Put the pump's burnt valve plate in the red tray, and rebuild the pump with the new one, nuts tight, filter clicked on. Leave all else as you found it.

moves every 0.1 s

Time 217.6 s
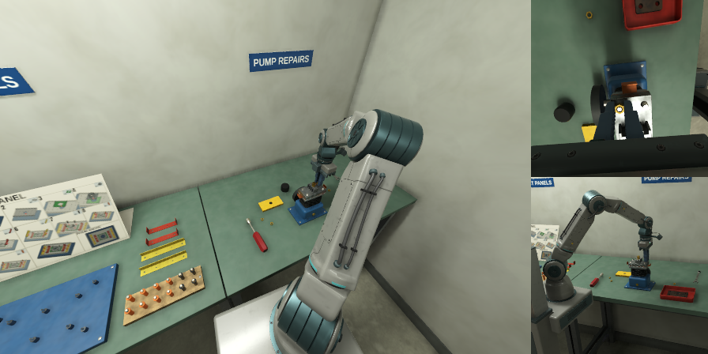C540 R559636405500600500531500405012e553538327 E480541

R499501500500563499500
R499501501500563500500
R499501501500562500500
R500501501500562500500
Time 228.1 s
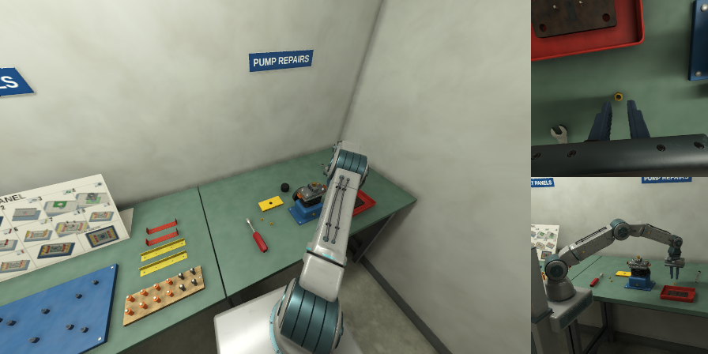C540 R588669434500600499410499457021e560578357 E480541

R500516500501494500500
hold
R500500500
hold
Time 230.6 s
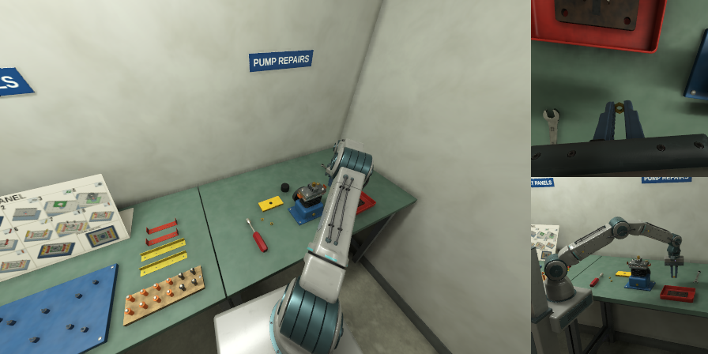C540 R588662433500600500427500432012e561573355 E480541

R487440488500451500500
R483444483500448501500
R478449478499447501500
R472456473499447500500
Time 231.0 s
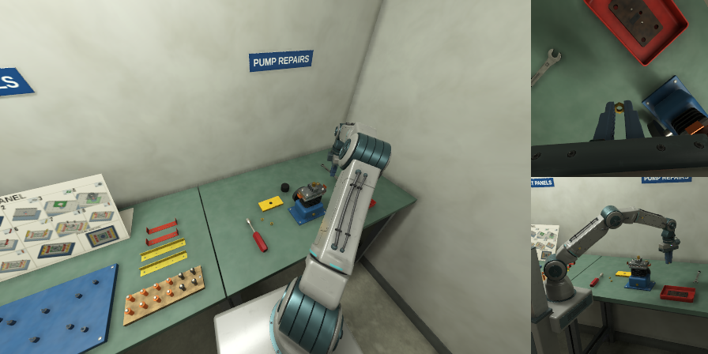C540 R581639426500600500488500401012e560557344 E480541

R467461468500447500500
R462468463500450501500
R460475460499455501500
R458483458499465501500
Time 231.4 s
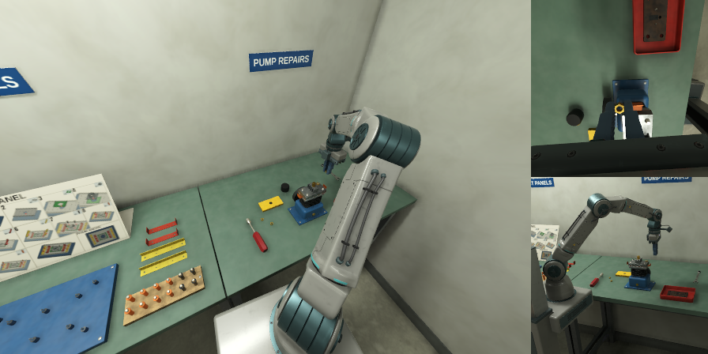C540 R567626412500600500555500416012e556541329 E480541

R457488457499475500500
R456494456500487500500
R456501457
R462513462
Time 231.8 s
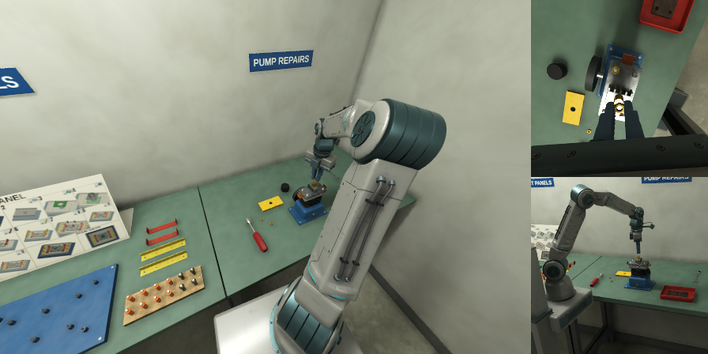C540 R550623394501600501572500431012e547529314 E480541

R471523471
R483528483499500501500
R493525493
R499516498
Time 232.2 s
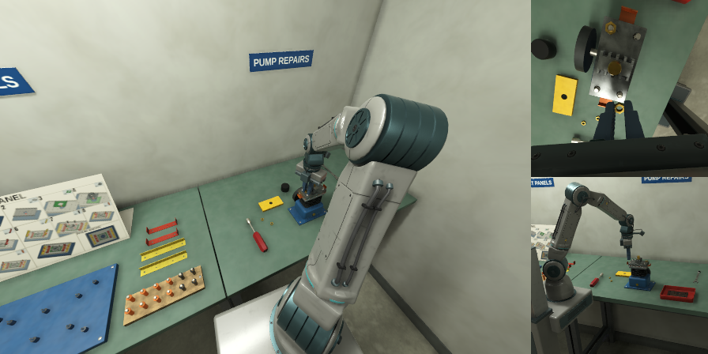C540 R542633386500600500572500431012e544527312 E480541

R500506500
hold
hold
hold
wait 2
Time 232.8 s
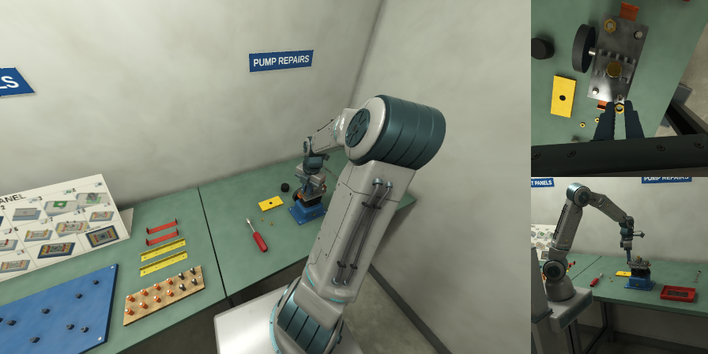C540 R542634386500600500572500431012e545528312 E480541

R502500502
R504500503
R505500504
R505501503
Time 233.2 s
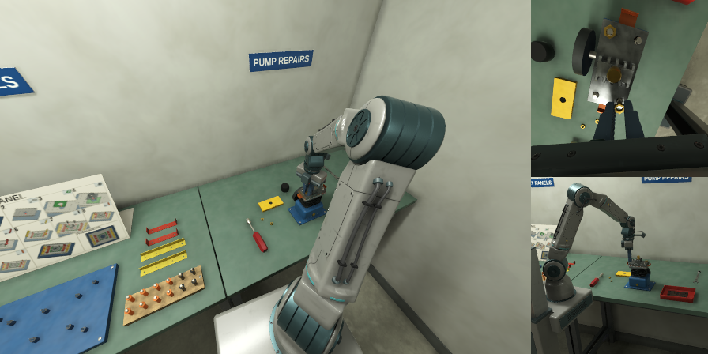C540 R543634387500600500572500431012e545528313 E480541

R503502502
R501503501
R500503500
R500504500
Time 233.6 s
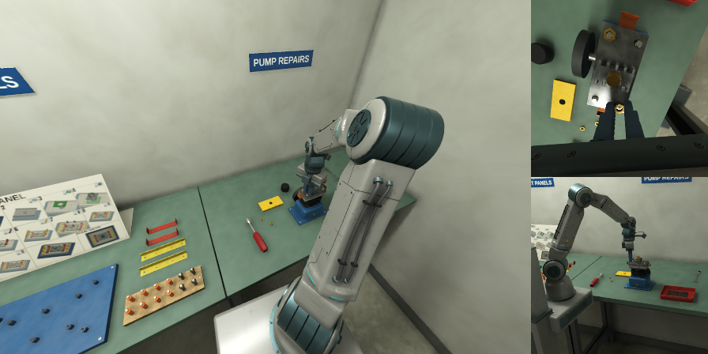C540 R544636387500600500572500431012e546529314 E480541

R500505500
R500505500
hold
R500500500
hold
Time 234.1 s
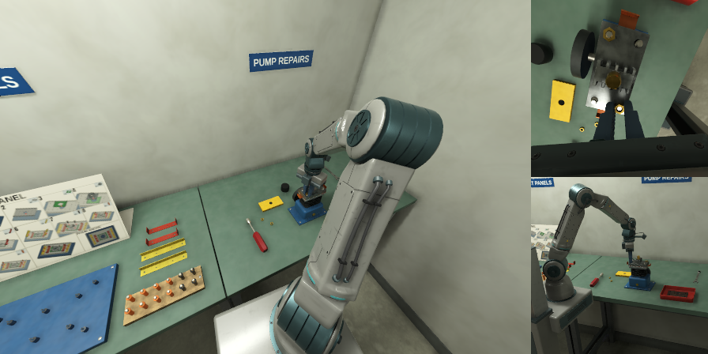C540 R544637387500600500572500431012e546529315 E480541

hold
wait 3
R500500500500524500500
R500500501500549500500
R500500501500562500500
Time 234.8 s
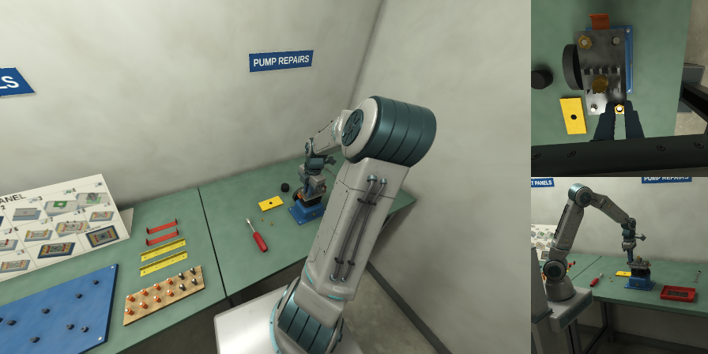C540 R544637387500600500537500407012e544529315 E480541

R500500501500563500500
R500500501500563499500
R500500501500563499500
R500500501500563499500
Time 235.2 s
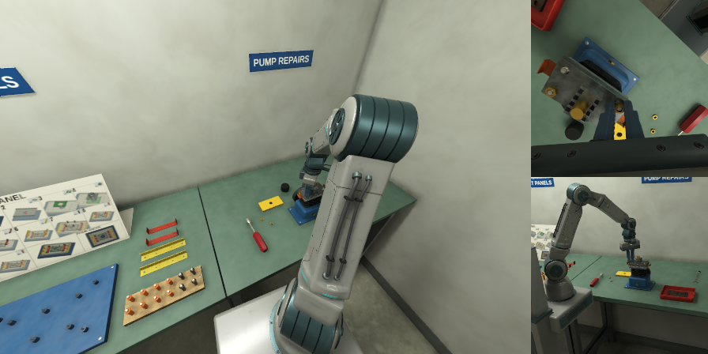C540 R544637388500600500453500412012e539528316 E480541

R500500501500563499500
R500500500500563499500
R500500500501562499500
R500500500501562499500
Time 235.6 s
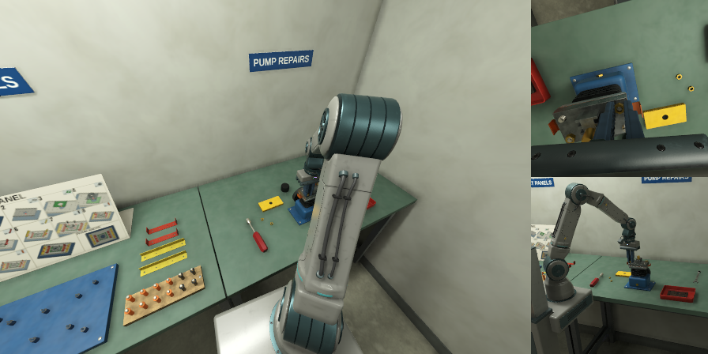C540 R543637387500600500402500479012e534528317 E480541

R500500500500563499500
R500500500500563499500
R500500500501563499500e493500501
R500500500501563499500
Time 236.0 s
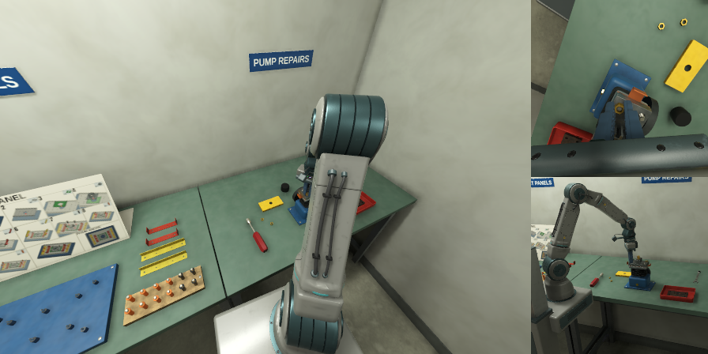C540 R544637388500600500422500562012e530527317 E480541

R500500501501563500500
R500500501500563500500
R500500501500563499500
R500500501501563499500
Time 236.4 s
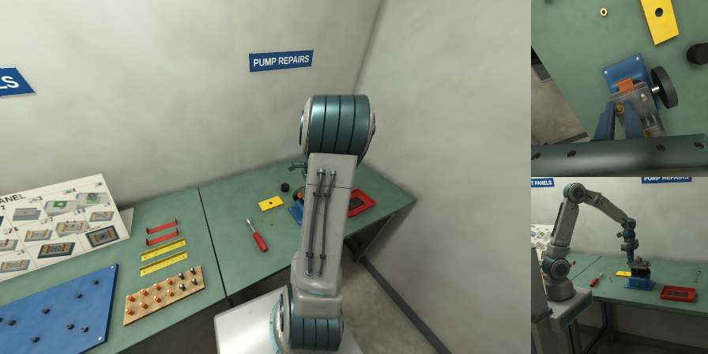C540 R543637388500600500498500600012e526528318 E480541

R500500501501563499500
R500500501501563499500
R500500501501560499500
R500500501501549499500
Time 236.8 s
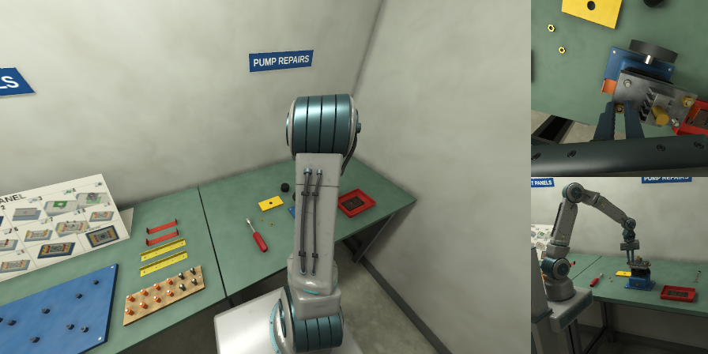C540 R543637388500600500573500568012e521528319 E480541

R500500501501536500500
R500500501501519500500
R500500501500507500510
R500500501500501500509
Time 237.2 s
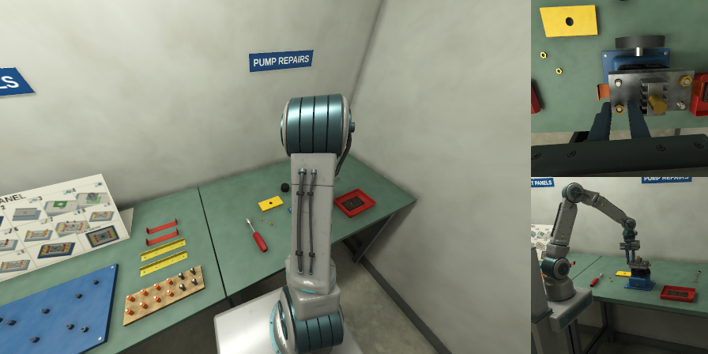C540 R543637388500600499588500548022e519529320 E480541

R500500500500496500500
R500500499501475500500
R500500499500453500500
R500500500500440501500
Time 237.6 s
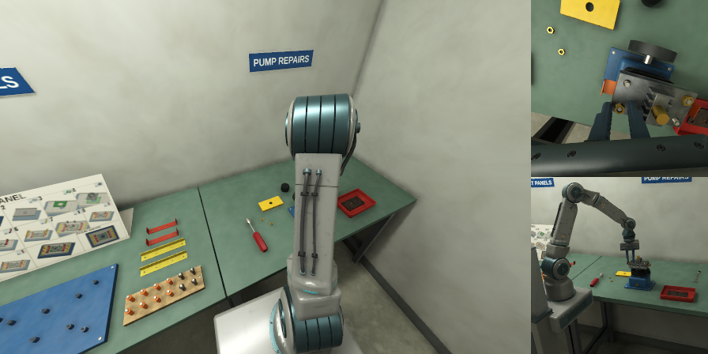C540 R543637388500600500560500580021e521528319 E480541

R500500501499437501500
R500500500500437500500
R500500500500437500500
R500499499500437501500
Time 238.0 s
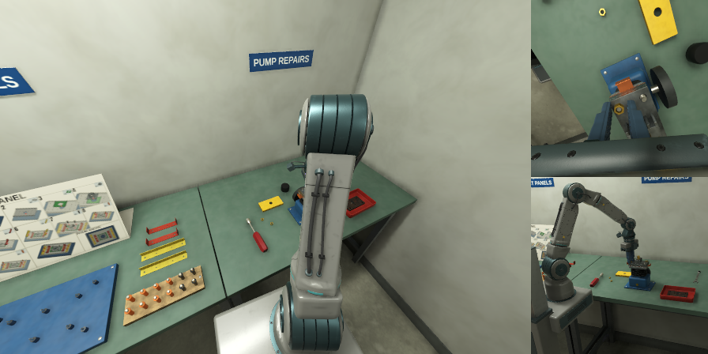C540 R543637388500600500477500597021e526528318 E480541

R500499500499437501500
R501500500499437500500
R500500500500437500500
R500500500500438501500e514500497
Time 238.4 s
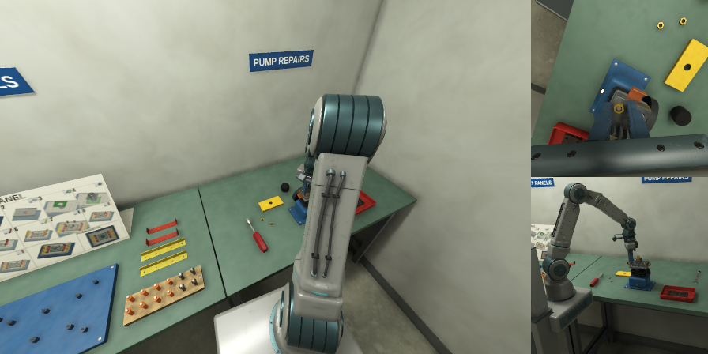C540 R544637388500600500410500544021e530527317 E480541

R500499500500438501500
R500500500500437500500
R500500500500437500500
R500500500500437500500
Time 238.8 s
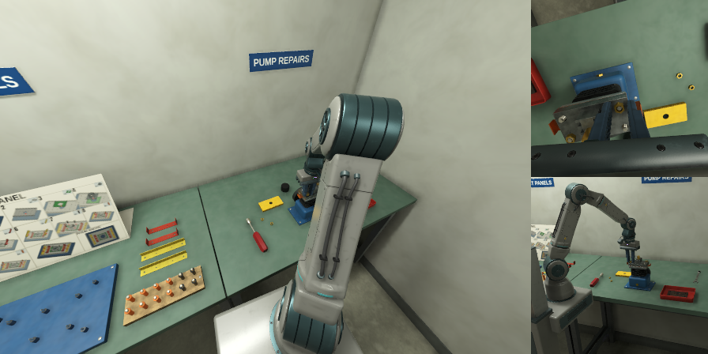C540 R544637388500600500408500460021e535527316 E480541

R500500500500437500500
R500500500500437500500
R500499500499437500500
R500499500499437500500
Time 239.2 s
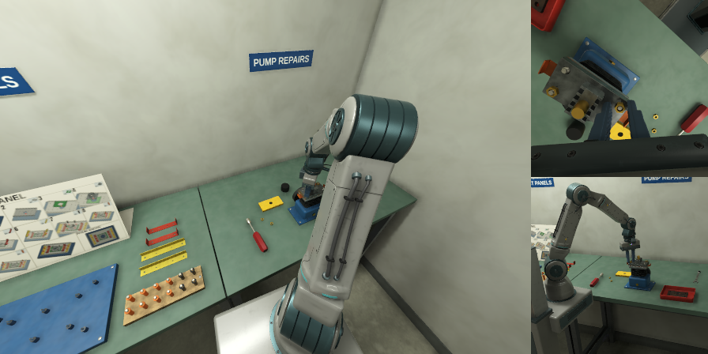C540 R544636388500600500472500404021e539528316 E480541

R500500500500437500500
R500500500500437501500
R500500500500438501500
R501500500500439500500e517503498
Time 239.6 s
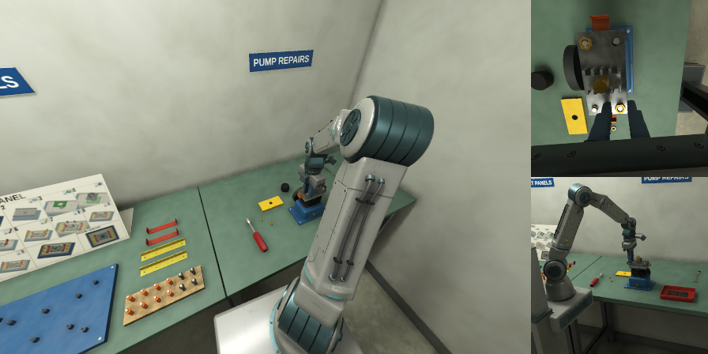C540 R544636388500600500556500417021e543529315 E480541

R500500500500443500500
R500500500500463500500
R500500500500485500500
hold
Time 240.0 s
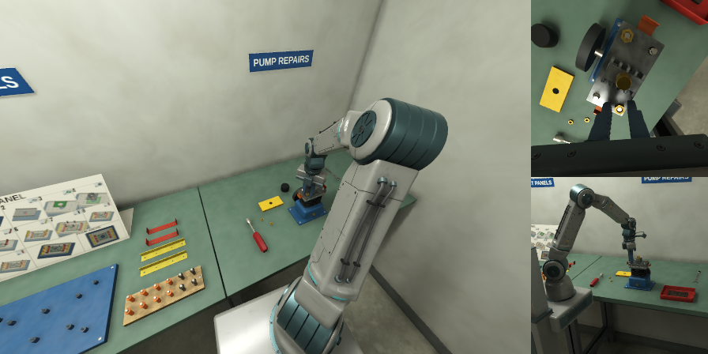C540 R544637388501600500586500448021e548529314 E480541

hold
hold
R500500500500500500479
hold
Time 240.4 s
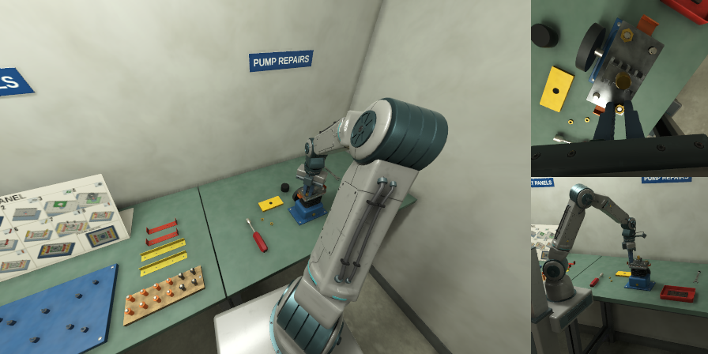C540 R544637388500600500586500448012e548529314 E480541

hold
hold
R500500500500513500500
R500500500500536500500
R500500500500555500500
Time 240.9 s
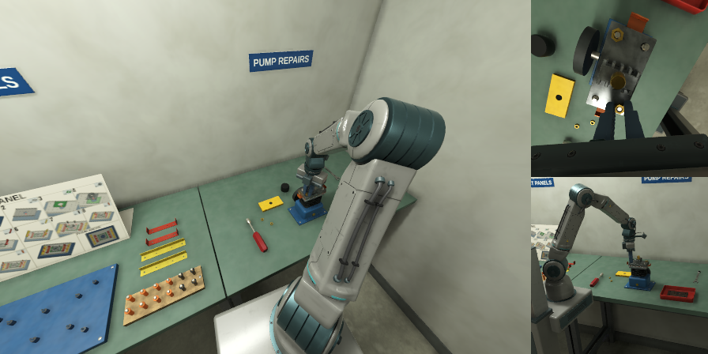C540 R544637388500600500573500431012e546529314 E480541

R499500500500562500500
R499500500500563500500
R499500501500563500500
R499500501500563500500
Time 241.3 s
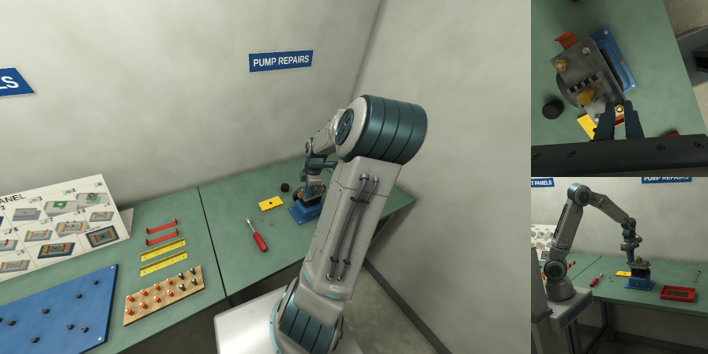C540 R544637387500600500494500400012e541528315 E480541

R499500501500563499500
R499500501500563499500
R500500501501562499500
R500500502501562500500
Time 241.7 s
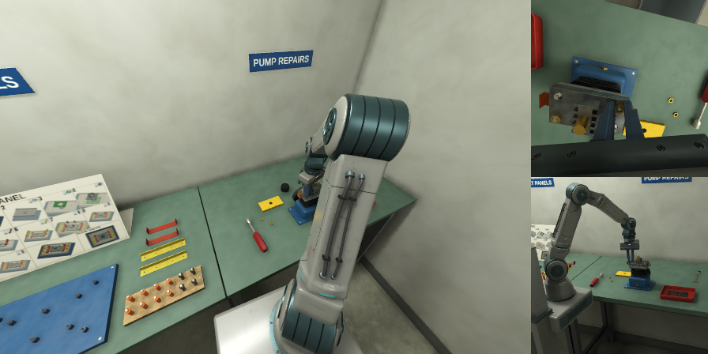C540 R544637387500600499420500440012e536528316 E480541

R500500502501563500500
R500500502501563499500
R500500502501563499500
R500500502501563499500
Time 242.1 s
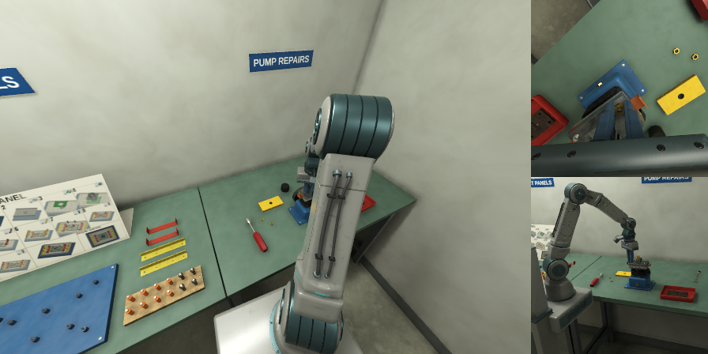C540 R544637387500600500403500523012e531527317 E480541

R501500502501563499500e493501502
R501500502501563499500
R501500502501563499500
R501500502501563499500
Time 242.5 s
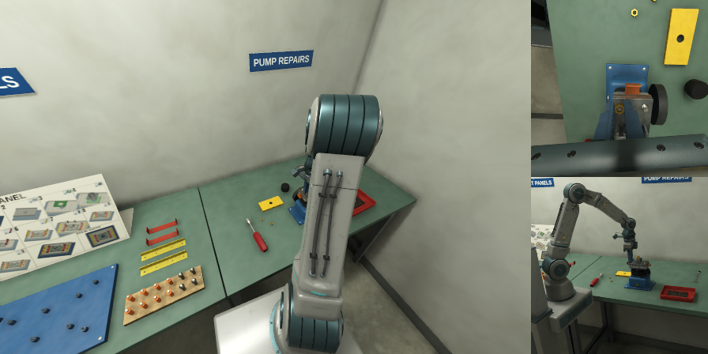C540 R543637387500600500456500590012e528527318 E480541

R501500502500563499500
R501500501500563499500
R501500501501563499500
R501500501501562499500
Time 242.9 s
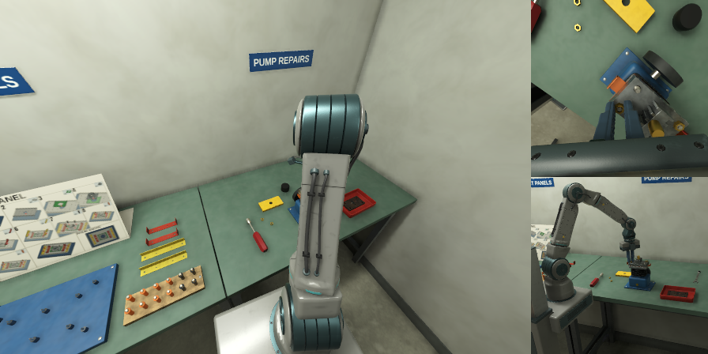C540 R543637388500600500541501591012e523528319 E480541

R501500501501561499500
R501500501500548499500
R501500500500525499500
R501500500500507499510
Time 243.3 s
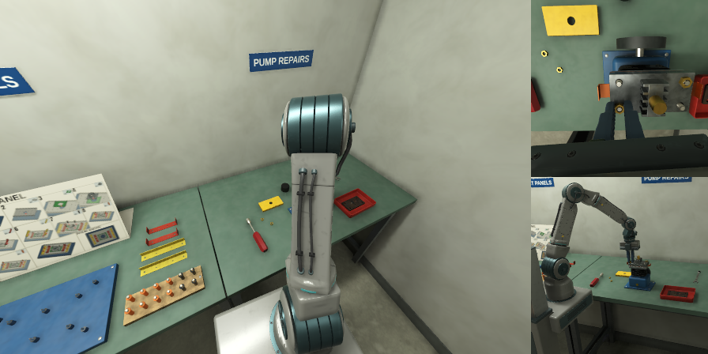C540 R543637388500600500587500549012e520529320 E480541

R501500500500501500509
hold
R500500500
R500500500500486499500
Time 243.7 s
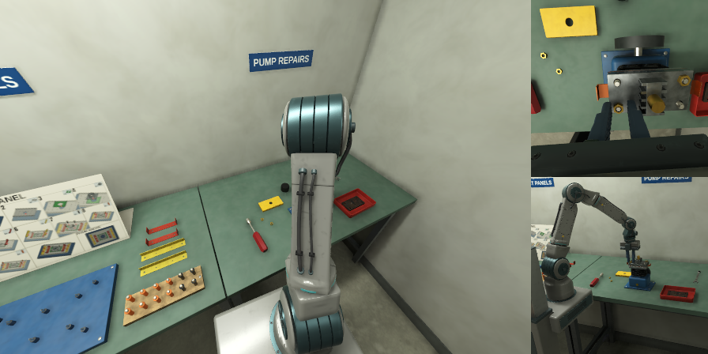C540 R544637388500600500588501548021e519529320 E480541

R500500500500463500500
R500500500500445500500
R500500500500438501500
R500500500500437501500
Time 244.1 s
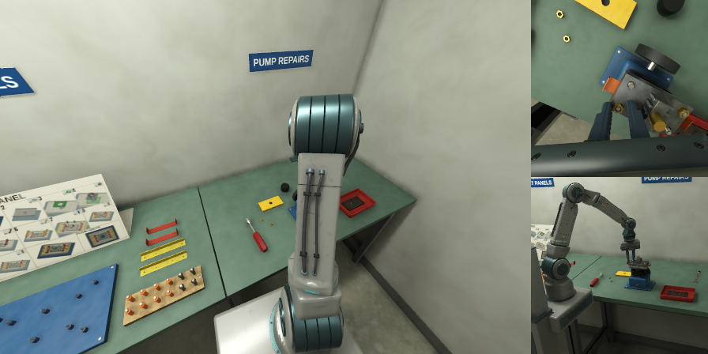C540 R543637388500600500541500591021e523528319 E480541

R500500500500437501500
R500500500500437500500
R500500499499437500500
R499500500499437500500
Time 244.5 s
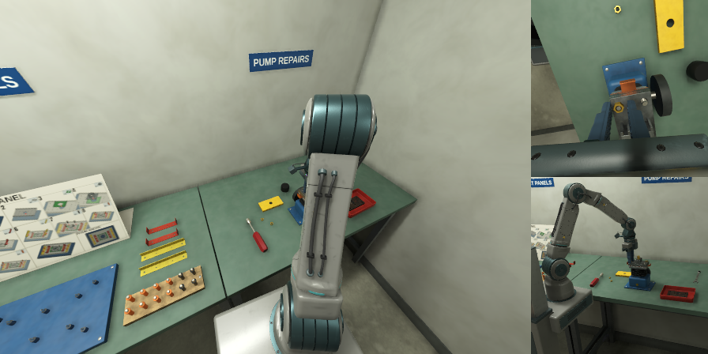C540 R544637388500600500456500590021e527528318 E480541

R500500500500437501500e514499497
R500500500500437501500
R501499499500438500500
R500500500500438500500
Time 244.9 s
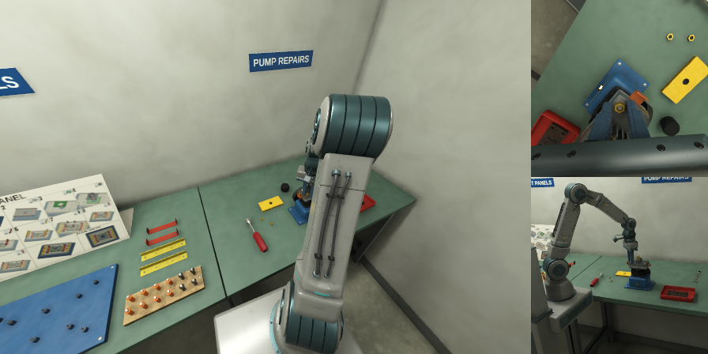C540 R544637388500600500403500524021e532527317 E480541

R500500500500437500500
R500500500499437500500
R500500500499437500500
R499500500500437500500
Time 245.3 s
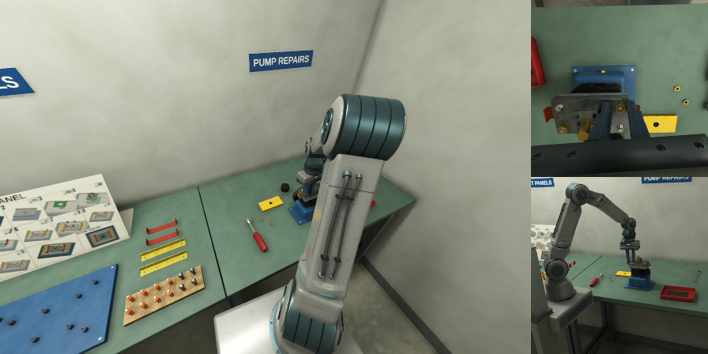C540 R544637388500600500419500441021e536528316 E480541

R500500500500437501500
R500500500500437501500
R500500500500437500500
R500500500500437500500
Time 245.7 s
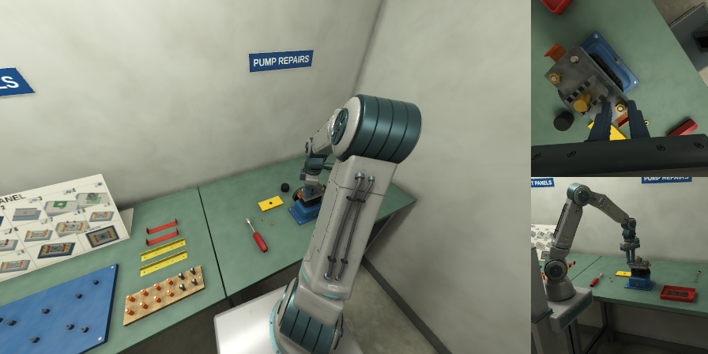C540 R544637388500600500494500400021e540528315 E480541

R500500500500437500500
R500500500500438500500e517503498
R500500500500439500500
R500500500500453501500
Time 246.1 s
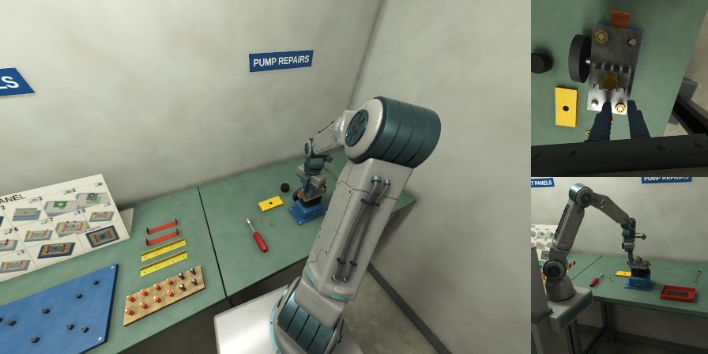C540 R544637388501600500572500431021e546529314 E480541

R500500500500475501500
hold
hold
hold
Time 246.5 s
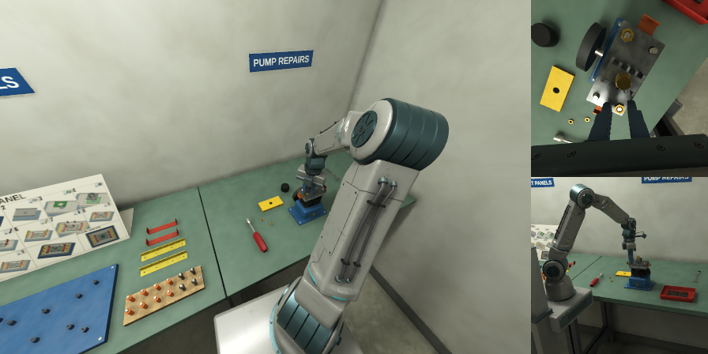C540 R544637388500600500586500448021e548529314 E480541

R500500500500500500479
hold
hold
hold
R500500500500504500500
